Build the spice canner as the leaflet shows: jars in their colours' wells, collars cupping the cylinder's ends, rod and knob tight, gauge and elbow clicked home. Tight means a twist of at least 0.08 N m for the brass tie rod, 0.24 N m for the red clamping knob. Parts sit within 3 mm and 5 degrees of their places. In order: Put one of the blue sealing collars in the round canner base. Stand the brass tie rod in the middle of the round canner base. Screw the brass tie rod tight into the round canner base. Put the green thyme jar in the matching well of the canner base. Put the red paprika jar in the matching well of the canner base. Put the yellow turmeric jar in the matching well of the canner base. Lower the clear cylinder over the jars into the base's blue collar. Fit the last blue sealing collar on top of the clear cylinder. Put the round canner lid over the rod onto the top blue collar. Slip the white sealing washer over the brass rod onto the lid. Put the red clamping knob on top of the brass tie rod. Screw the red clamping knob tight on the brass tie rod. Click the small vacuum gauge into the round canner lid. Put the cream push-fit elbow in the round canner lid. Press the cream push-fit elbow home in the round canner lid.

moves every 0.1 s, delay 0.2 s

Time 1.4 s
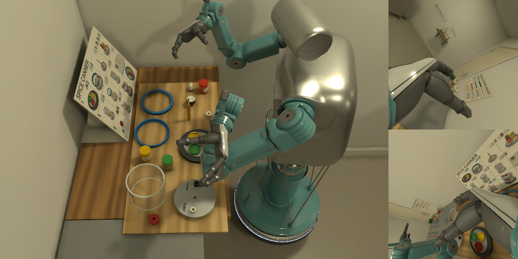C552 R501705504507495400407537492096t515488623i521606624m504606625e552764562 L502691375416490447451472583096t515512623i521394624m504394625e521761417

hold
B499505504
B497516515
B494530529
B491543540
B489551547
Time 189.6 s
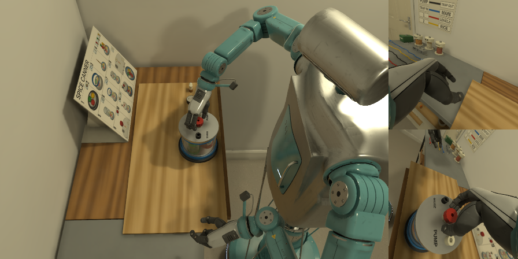C552 R507753460499600501451500413049t515515624i524579625m507579625e569698529 L507758360437558553564500577020t515477624i515429625m507457574e573723286

R500500499499450500500
R500499499499449500500
R500500500500449500500t500503500i500497500m499497500
R500500500501449500500t500505500i500495500m499495500
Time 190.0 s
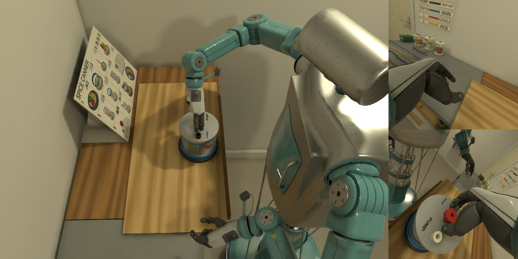C552 R508753459499600499519499402049t515515624i524579625m507579625e557703521 L507758360437558553564500577020t515477624i515429625m507457574e573723286

R500500500501449500500i500495500
R500500500501449500500t500504500i500495500m500495500e466493472
R500500500501452500500t500504500i500495500m500495500e469481478
R500500501501469500500i500495500m500495500
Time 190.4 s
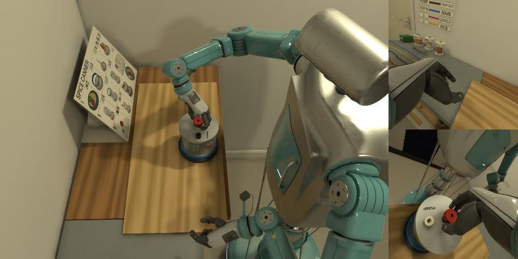C552 R508753459500600498581499441040t515519624i524574625m506574625e542704509 L507758360437558553564500577020t515477624i515429625m507457574e573723286

Rt500503500i500495500m500495500
Rt500503500i500495500m500495500
Rt500499500i500495500m501500500
Rt500501500i500499500m500499500
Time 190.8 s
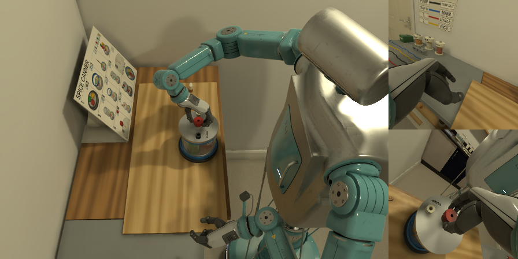C552 R508753459501600499596499474032t515522624i524569625m506569625e537701506 L507758360437557553564500577020t515477624i515429625m507457574e573722286

Rt501506499i500498499m500497499
Rt501510498i499497498m500495498
R499500500500511501500e502492508
R500500500500531501500i499495499m500495498e511489520
R500500500500545500500t501509499m499494499
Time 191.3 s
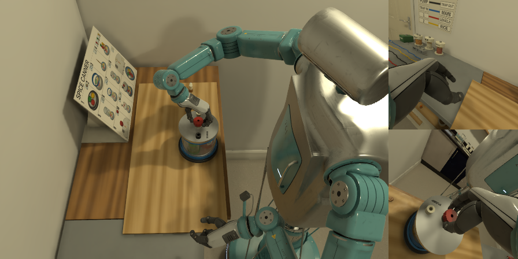C552 R508753459501600499596499472030t515523624i524567625m506568625e537700507 L507758360438558553564500577020t515477624i515429625m507457574e573723286

R500500500500551500500t501510498i499494499m499493498
R499500500500552500500t501512498i499494499
R499500500499552500500i499493499m500493498
R499500500499552500500
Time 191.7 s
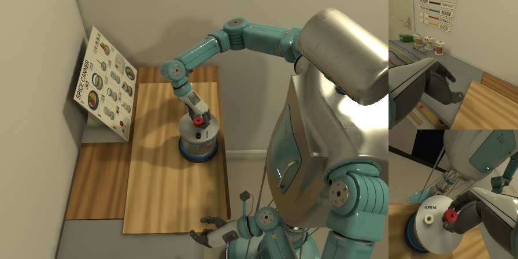C552 R508753459499600500568500426029t515523624i524567625m506568625e545698515 L507758360438558553564500577020t515477624i515429625m507457574e573723286

R499501501500552501500
R499501501500550501500
R499500501499547501500
R499501501499544500500
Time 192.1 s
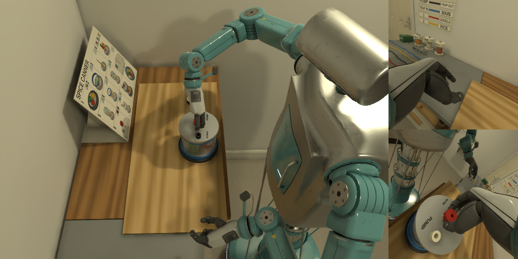C552 R508753459499600501491501400029t515524624i524567626m506568625e563693528 L507758360437557553564500577020t515477624i515429625m507457574e573723286

R500501501500543500500e517502505
R500501500500543500500e515515500
R500501501500545500500e512526495
R499501501500549501500
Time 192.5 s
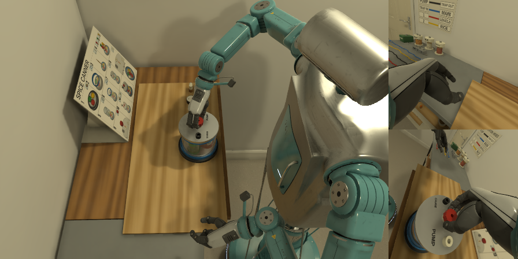C552 R508753459500600501433501425029t515524624i524567626m506568625e571694530 L507758360437557553564500577020t515477624i515429625m507457574e573722286

R499501501500552501500
R499500501500553501500t502511498i499494499
R499501502501552500500t501505499i500498499m500497499
R500501502501552500500t499500500i500501500m500501500
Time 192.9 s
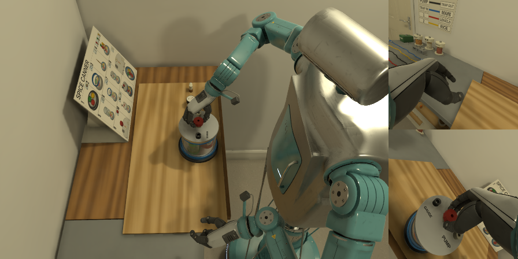C552 R507753459500600501401500486029t515524624i524567626m506568625e569709524 L507758360437558553564500577020t515477624i515429625m507457574e573723286

R500500501501539500500t499499500m500502500
R501500500501522500500t500499500i500502500m500502500
R500500500501506500500t501498500i500502500m500502500
R500500500500495500500t501496500i500504500m500504500
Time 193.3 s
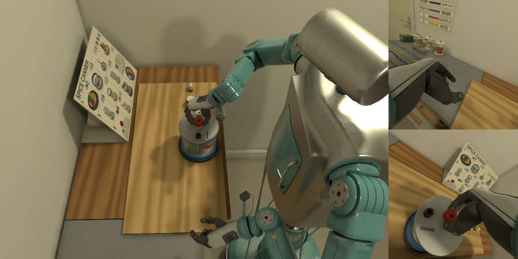C552 R507753459500600501412500547032t514522624i524568626m506569625e562723510 L507758360438558553564500577020t515477624i515429625m507457574e573723286

R500500500500478500500t500492500i499511500m500509500e509481523
R500501500500460500500t500494500i500509500
R500500500500449500500t500497500
R501500500500446500500
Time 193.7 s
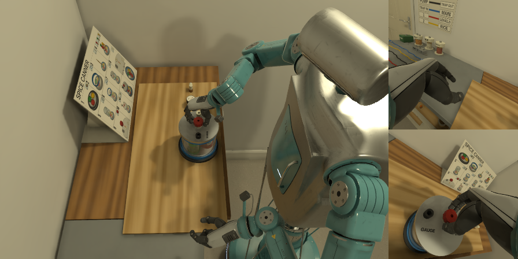C552 R507753459500600502405500530044t515516624i524575626m506575626e566716518 L507758360438557553564500577020t515477624i515429625m507457574e573723286

R501500500499447499500
R501499499499450499500
R500499500499453500500e500472511
R499499500498455500500
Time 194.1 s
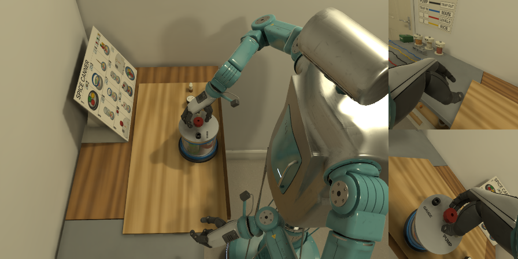C552 R508754460500600502410501456049t515515624i524579626m506579625e572699529 L507758360437557553564500577020t515477624i515429625m507457574e573723286

R498499501498456500500
R499499500499455500500
R500499499499452501500
R500499499499449500500
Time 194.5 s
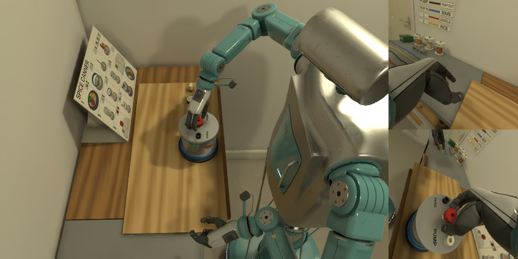C552 R507754460500600501455501411049t515515624i524579626m506579625e568696529 L507758360437558553564500577020t515477624i515429625m507457574e573723286

R500499499500447500500
R501500499500446500500
R501500500500445500500t501503500i500498500m500499500
R500500500500445500500t500507500i500495500m500495500
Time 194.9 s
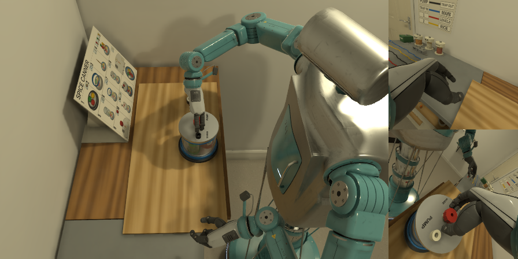C552 R507753459499600499527500404049t515515624i524579626m506579625e554702520 L507758360437558553564500577020t515477624i515429625m507457574e573723286

R500500500501446500500i500494500e464500468
R500501500501446500500t500505500i500494500m500495500e465488472
R500500500501446501500t500504500i500494500m500495500e466475476
R500500501501461500500t500504500i500494500m500495500e477477484
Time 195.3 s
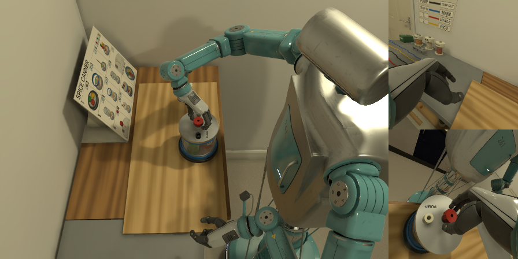C552 R508753459500600498587499451038t515521624i524574626m506575625e539701508 L507758360437558553564500577020t515477624i515429625m507457574e573723286

R500500501501483500500t500499500i500494500m500495500
Rm500495500
Ri500499500m500495500
Rt500502499i500497499m500499499
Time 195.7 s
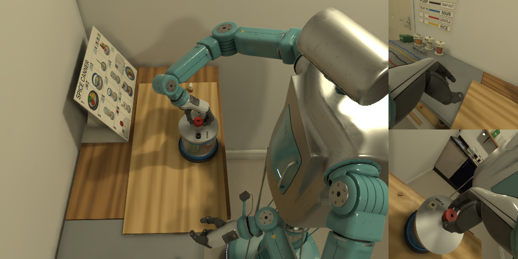C552 R508753459501600499600499494032t515522625i524568626m506569626e533696504 L507758360437557553564500577020t515477624i515429625m507457574e573723286

R499500500t501508499i499495499m500498499
Rt501513498i499492498m500496498
R499500500500506500500t501514498i499492498m500493498e501497503
R500500500500526500500i499492498e508492514
R500500500500545500500i498491498
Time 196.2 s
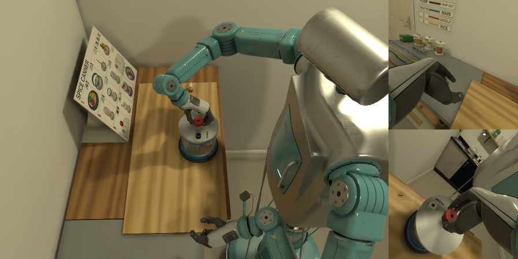C552 R508753459501600499600499493029t515523624i524567626m506568625e533695504 L507758360437558553564500577020t515477624i515429625m507457574e573723286

R500500500500553500500
R500500500500555500500t502513497
R499500500500555501500
R499500500500555501500
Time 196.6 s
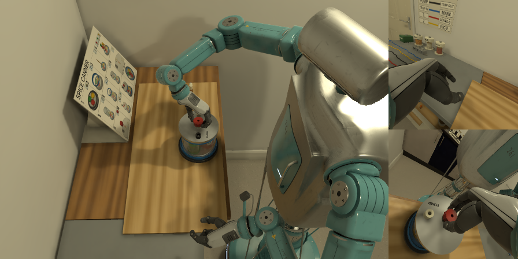C552 R508753459500600500577500436028t514523624i524567626m507567625e543694515 L507758360437557553564500577020t515477624i515429625m507457574e573722286

R499500501499555501500
R499500501499553500500
R499501501499549500500
R499501501500546501500
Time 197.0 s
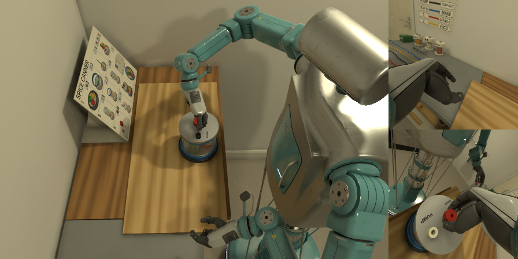C552 R508753459499600500508500400028t515524624i524567626m507568625e559691527 L507758360438557553564500577020t515477624i515429625m507457574e573722286

R500501501500543501500
R500501501500541500500
R500501501500541500500e512509502
R500501500500544500500e510522498
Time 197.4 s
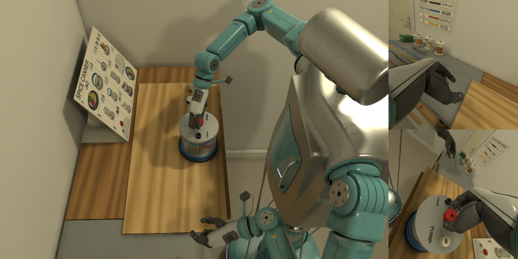C552 R508753459499600501446500416028t515524624i524567626m507567625e568688531 L507758360437557553564500577020t515477624i515429625m507457574e573722286

R500501501500548501500
R499500501500552501500
R499500501501554501500t501510498i499492498
R500500501501555500500t500505499i500497499m500498499
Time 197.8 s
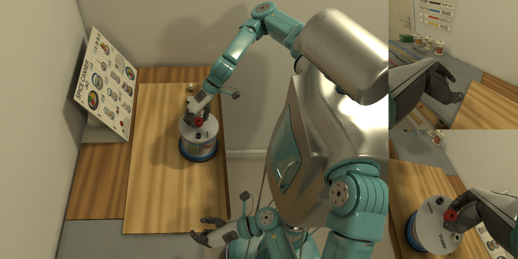C552 R507753459500600501406500466028t515524624i524567626m507567625e568698528 L507758360437558553564500577020t515477624i515429625m507457574e573723286

R500500501500554500500t499500500i500501500m500501500
R500500501501539500500t500499500i500502500m500502500
R501500501501521500500t500499500i499502500m500502500
R501500501501505500500t501498500i499502500m500502500
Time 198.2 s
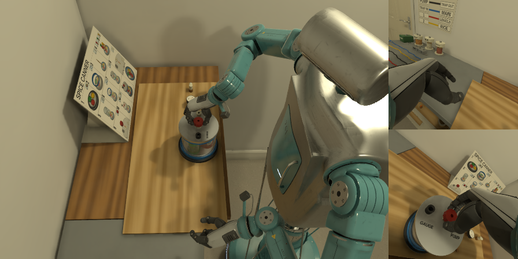C552 R507753459500600500408500540031t514522625i525568626m507568625e559715515 L507758360437558553564500577020t515477624i515429625m507457574e573723286

R500501500500494500500t501496500i500505500m500505500
R499501499500477500500t501491500i500511500m500509500
R500501500500460500500t500493500i500509500
R501500500500450500500t500497500
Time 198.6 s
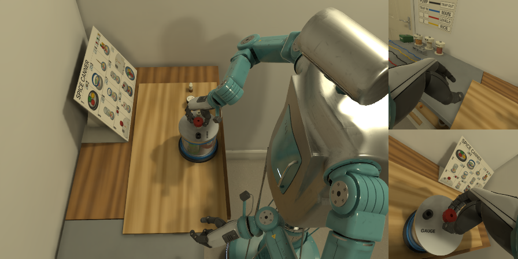C552 R507754459500600501410500543038t515519625i524572626m507572625e560714517 L507758360437557553564500577020t515477624i515429625m507457574e573723286

R501499500500448500500
R500499500500449500500
R501499499499449499500e510466516
R500499500499452500500
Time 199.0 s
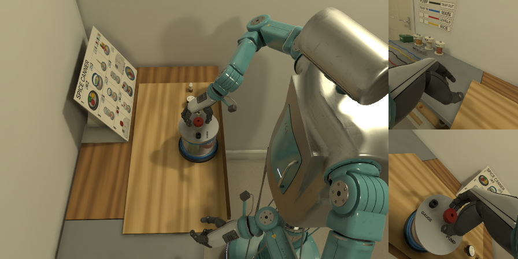C552 R508754460500600502403500475049t515514625i524579626m507579625e569698529 L507758360437557553564500577020t515477624i515429625m507457574e573722286

R499499501498456500500
R499499501499458500500
R498499500499458500500
R499499499499457500500
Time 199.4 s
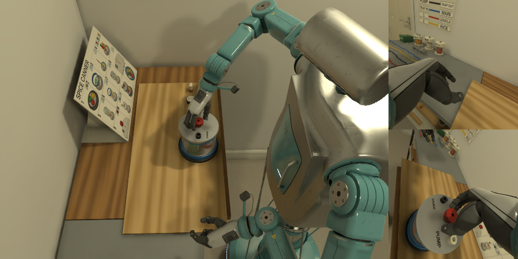C552 R508754460500600501440501420049t515515625i524579626m507579625e568692531 L507758360437558553564500577020t515477624i515429625m507457574e573723286

R500499499499454500500
R501499499500451500500
R501500499500449500500e464510477
R500500500500448500500
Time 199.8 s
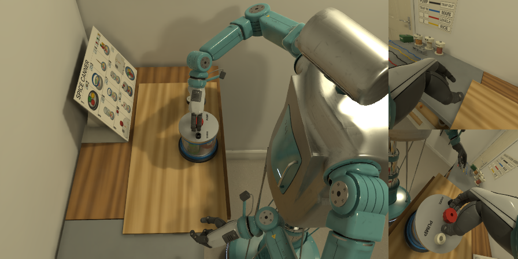C552 R507754460499600500500500400049t515515625i524579626m507579625e559696525 L507758360437558553564500577020t515477624i515429625m507457574e573723286

R500500500500448500500
R501500500500448500500t500503500i500498500m500498500e464501470
R500500500501448500500t500507500i500494500m500495500
R500500500501448500500m500495500
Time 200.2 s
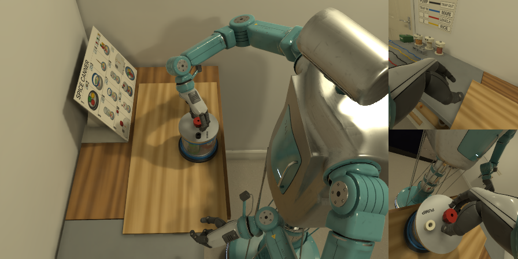C552 R508753459500600498568499427049t515515625i524579626m507579625e544698514 L507758360437558553564500577020t515477624i515429625m507457574e573723286

R500501500501448500500t500505500i500493499m500495500e472487473
R500501500501450501500t500504500i500493499m500495500e473472478
R499500501501466501500t500504500i500493500m500495500e482475486
R500500501500485500500t500504500i500495500m500495500
